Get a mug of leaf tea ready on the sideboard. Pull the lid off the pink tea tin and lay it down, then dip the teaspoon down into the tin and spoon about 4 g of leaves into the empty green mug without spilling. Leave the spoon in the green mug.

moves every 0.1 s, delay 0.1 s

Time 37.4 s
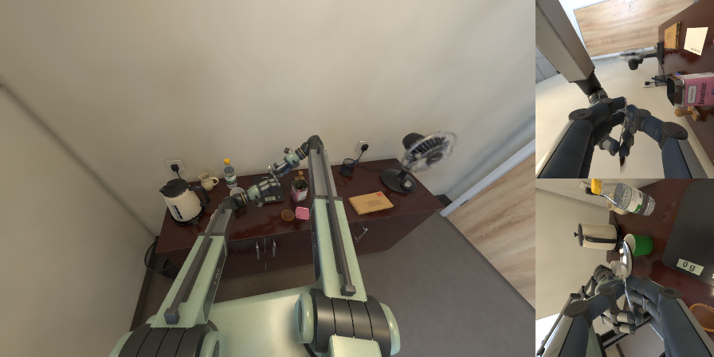C547 R510660408421555475549583528004t500490645i512509647m488515646e555625399 L513665395592483535509597523000t500509644i512495646m488494646e456665351

Rt500468500i500533499m500532500
Rt500463500i500537499m500538500
Rt500470500i500530500
Rm500514500
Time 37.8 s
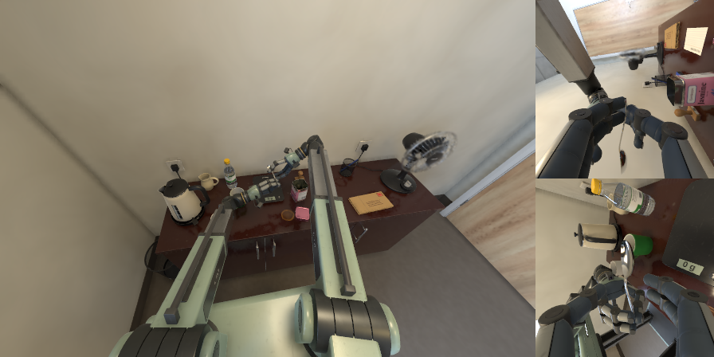C547 R510660408421555475549583528076t500454646i512545647m488550647e555625399 L513665395592483535509597523000t500509644i512495646m488495646e456665351

Rm500504499
hold
hold
hold
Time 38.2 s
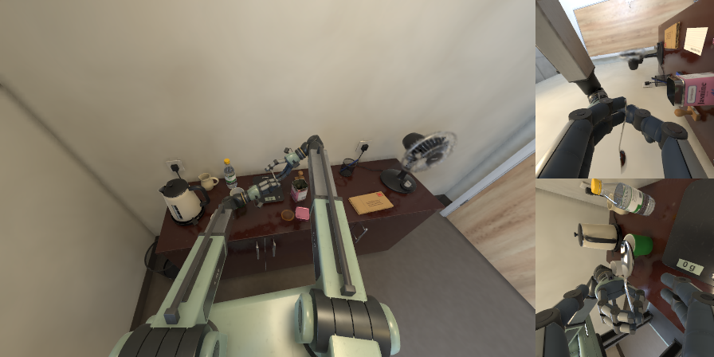C547 R510660408421555475549583528099t500441646i512557647m488558647e555625399 L513665395592483535509597523000t500509644i512495646m488495646e456665351

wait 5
R501498500
R503496501
R507494502
R512491503501500500500
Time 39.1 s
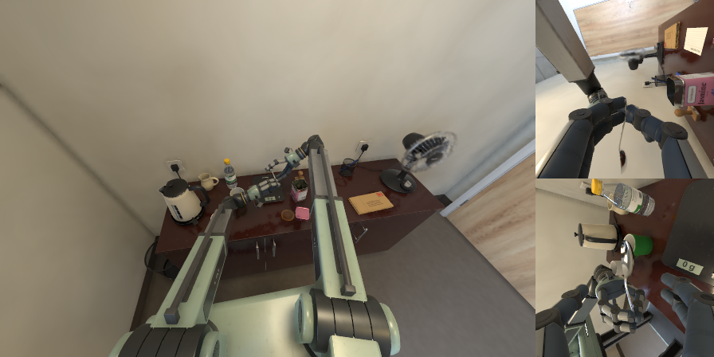C547 R511660408421555475549583528100t500441646i512558647m488558646e556624399 L513665395592483535509597523000t500509644i512495646m488495646e456665351

R517489504502501499500
R521489504505502497500
R524491504509504495500
R527495502515506493500
